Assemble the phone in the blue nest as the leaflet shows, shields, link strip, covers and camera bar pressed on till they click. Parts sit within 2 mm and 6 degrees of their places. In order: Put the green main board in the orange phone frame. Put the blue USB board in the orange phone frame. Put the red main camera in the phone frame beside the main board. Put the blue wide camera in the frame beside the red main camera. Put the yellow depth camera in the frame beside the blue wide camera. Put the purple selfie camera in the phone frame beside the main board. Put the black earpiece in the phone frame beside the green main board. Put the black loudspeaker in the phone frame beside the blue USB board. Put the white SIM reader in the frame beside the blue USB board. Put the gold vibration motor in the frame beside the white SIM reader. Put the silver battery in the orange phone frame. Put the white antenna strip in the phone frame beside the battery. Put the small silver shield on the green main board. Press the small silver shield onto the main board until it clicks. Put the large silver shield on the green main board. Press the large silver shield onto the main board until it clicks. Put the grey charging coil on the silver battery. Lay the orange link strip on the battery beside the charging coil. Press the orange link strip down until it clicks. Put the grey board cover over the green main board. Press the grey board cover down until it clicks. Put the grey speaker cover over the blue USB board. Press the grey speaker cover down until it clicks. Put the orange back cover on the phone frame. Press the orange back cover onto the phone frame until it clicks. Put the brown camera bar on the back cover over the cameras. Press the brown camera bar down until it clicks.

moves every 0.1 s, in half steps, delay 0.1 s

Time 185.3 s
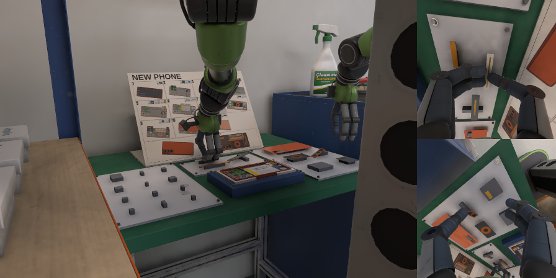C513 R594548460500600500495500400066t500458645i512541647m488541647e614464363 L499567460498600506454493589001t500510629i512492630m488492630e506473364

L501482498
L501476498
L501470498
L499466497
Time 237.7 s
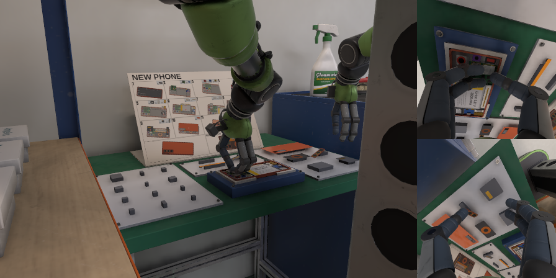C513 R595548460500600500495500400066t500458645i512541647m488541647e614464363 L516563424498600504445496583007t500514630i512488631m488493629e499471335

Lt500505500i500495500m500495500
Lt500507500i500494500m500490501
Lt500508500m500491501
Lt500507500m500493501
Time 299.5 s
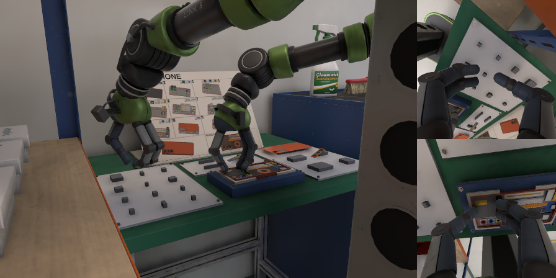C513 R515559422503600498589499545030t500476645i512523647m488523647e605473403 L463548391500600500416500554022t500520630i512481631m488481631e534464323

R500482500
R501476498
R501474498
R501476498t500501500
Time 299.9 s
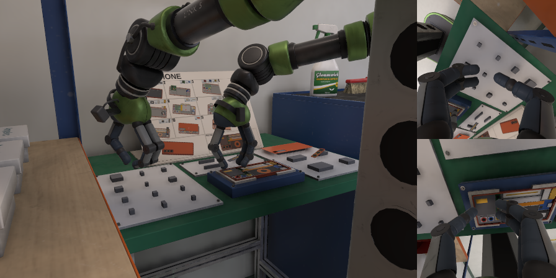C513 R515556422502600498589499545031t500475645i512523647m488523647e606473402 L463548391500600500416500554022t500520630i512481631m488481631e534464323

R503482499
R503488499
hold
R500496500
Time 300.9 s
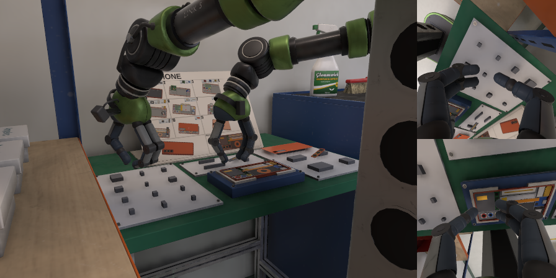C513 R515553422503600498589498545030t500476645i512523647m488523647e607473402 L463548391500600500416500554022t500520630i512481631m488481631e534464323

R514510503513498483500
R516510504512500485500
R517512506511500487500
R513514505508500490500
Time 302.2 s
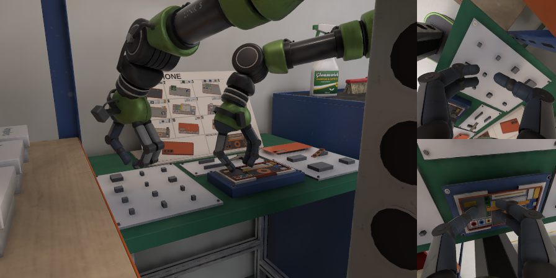C513 R519558424516598509587481545029t500477645i512523647m488523647e604473403 L463548391500600500416500554022t500520630i512481631m488481631e534464323

R504510501
R504514501t500497501
R504520501
R506524502
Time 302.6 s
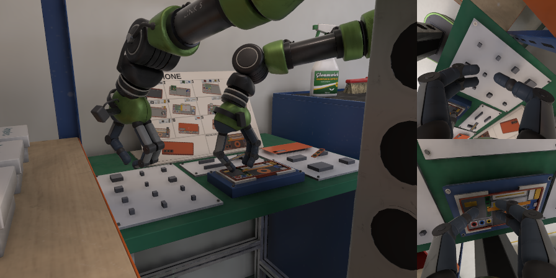C513 R518558424516598508587482546028t500478645i512523647m488523647e603473403 L463548391500600500416500554022t500520630i512481631m488481631e534464323

Rt500494502
hold
R509510504t500492503
R509502504t500491503
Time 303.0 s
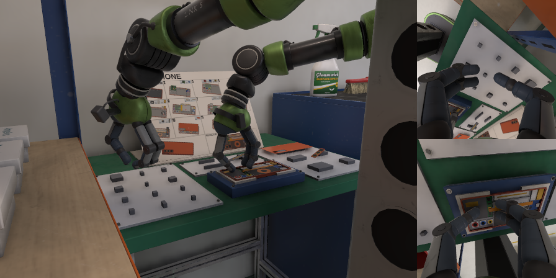C513 R518559424515599508587483546026t500480644i512523647m488523647e603473403 L463548391500600500416500554022t500520630i512481631m488481631e534464323

R507494503t500490504
R506486502t500491503
R504478501t500492503
R503470499
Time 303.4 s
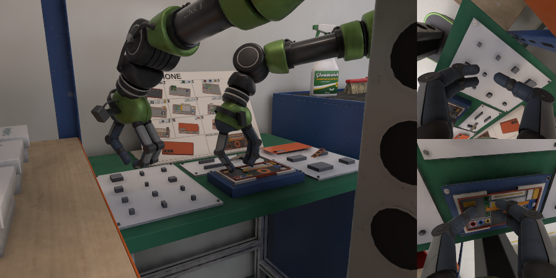C513 R519558424516598508587482546032t500474646i512523647m488523647e604474403 L463548391500600500416500554022t500520630i512481631m488481631e534464323

R501470498t500503499
R501474498t500506498
hold
R502490501
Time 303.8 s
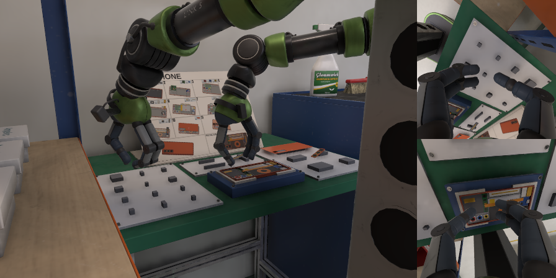C513 R519553424516598509587481545033t500474646i512523647m488523647e605473403 L463548391500600500416500554022t500520630i512481631m488481631e534464323

R502496501
hold
hold
R503502520t500496500i500504500m500504500
R504504546497502501500t500488500i500512500m500512500
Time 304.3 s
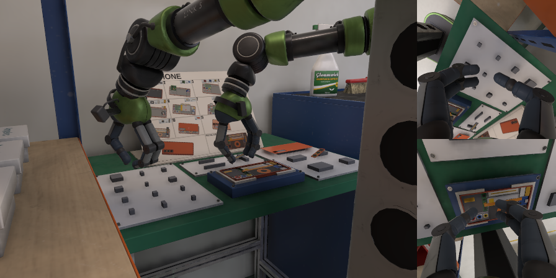C513 R519552424517598509587481545031t500475646i512523647m488523647e605473403 L463548391500600500416500554022t500520630i512481631m488481631e534464322

R507506579495508507500t500487500i500513500m500513500
R509504608491516512500
R511504630489524517500
R513502642487528518500
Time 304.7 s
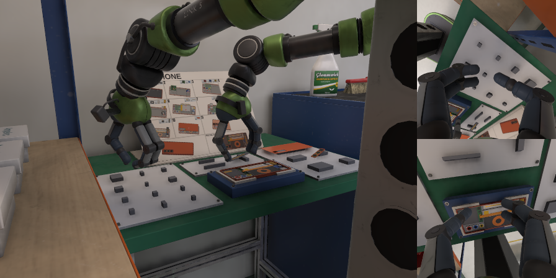C513 R520553435514599506589485543054t500464646i512535647m488535647e603473403 L463548391500600500416500554022t500520630i512481631m488481631e534464322

R513500635487524517500
R512500622491518512500
R509500595495510507500
R508500571
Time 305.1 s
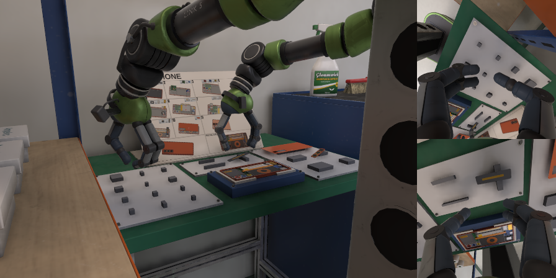C513 R522554457505600496595497531057t500462646i512537647m488537647e597473409 L463548391500600500416500554022t500520630i512481631m488481631e534464323

R505504543
R503508520
R502510505
R501508498
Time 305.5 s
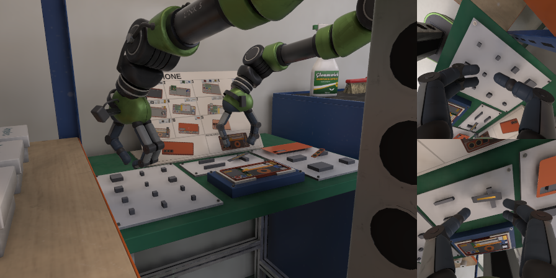C513 R522554466503600495596498529057t500462646i512537647m488537647e594472414 L463548391500600500416500554022t500520630i512481631m488481631e534464322

hold
R501502498
hold
hold
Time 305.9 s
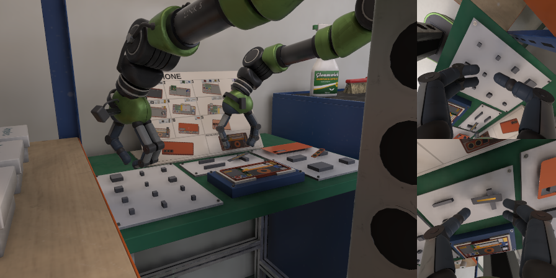C513 R522556466504600496596498529057t500462646i512537647m488537647e593472414 L463548391500600500416500554022t500520630i512481631m488481631e534464322

R501516496502502501500
R502532494501502503500
R502538494
R503534497
R503524499
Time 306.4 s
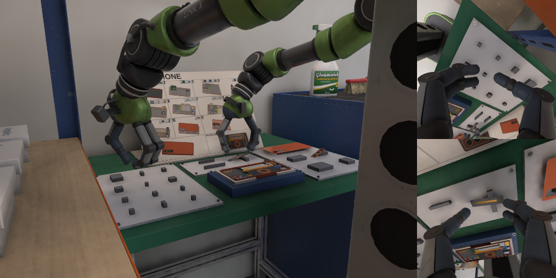C513 R522560466503600496596498528057t500462646i512537647m488537647e593472415 L463548391500600500416500554022t500520630i512481631m488481631e534464323

R503516499
R501510498
hold
hold
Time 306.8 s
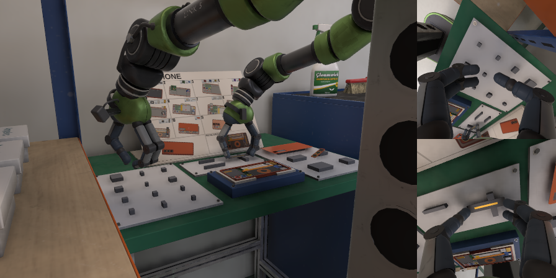C513 R523563466503600496596499528057t500462646i512537646m488537647e592472416 L463548391500600500416500554022t500520630i512481631m488481631e534464322

hold
Rt500504500i500496500m500496500
Rt500505500i500495500m500495500
Rt500505500
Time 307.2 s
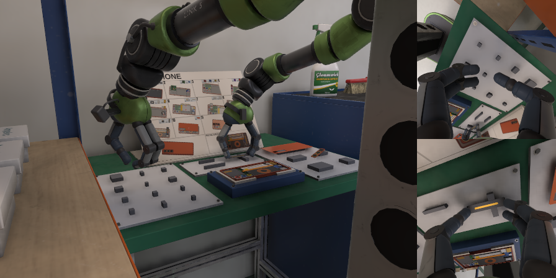C513 R522563466502600496596499528056t500463646i512537646m488535647e592472416 L463548391500600500416500554022t500520630i512481631m488481631e534464323

Rt500505500m500496500
Ri500495500
Rt500501500
hold
Ri500495500
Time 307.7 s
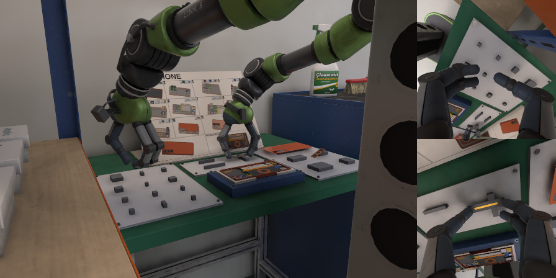C513 R522563466502600496596499528049t500467646i512535647m488531647e592472416 L463548391500600500416500554022t500520630i512481631m488481631e534464323

Rt500502499i500499500m500499500
Rt500506499i500497500m500496500
Rt500507498i500496499m500496499
R503498499
R503492499t500506499
R503484499
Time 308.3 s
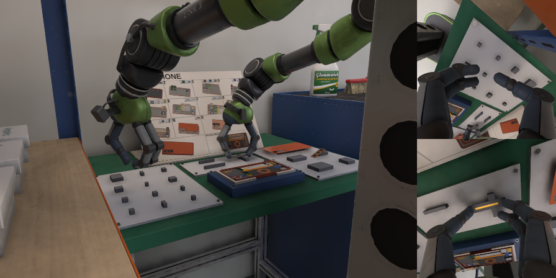C513 R522563466502600496596499528046t500468645i512535646m488527646e592472416 L463548391500600500416500554022t500520630i512481631m488481631e534464323

R501476498
R501468498
R501466498
R501470498
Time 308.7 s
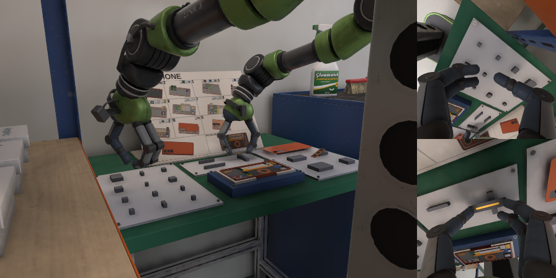C513 R522560466502600496596499528045t500469645i512537646m488527646e593472414 L463548391500600500416500554022t500520630i512481631m488481631e534464322

R503476499
hold
hold
hold
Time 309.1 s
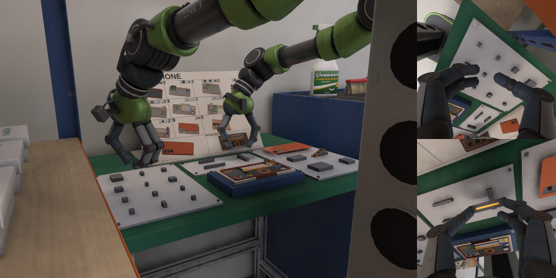C513 R523556466502600496596499528045t500469645i512537646m488527646e594472413 L463548391500600500416500554022t500520630i512481631m488481631e534464322

hold
R511488481500494500500
R524480464502484501500
R536480449502462501500
R540484445501442503500
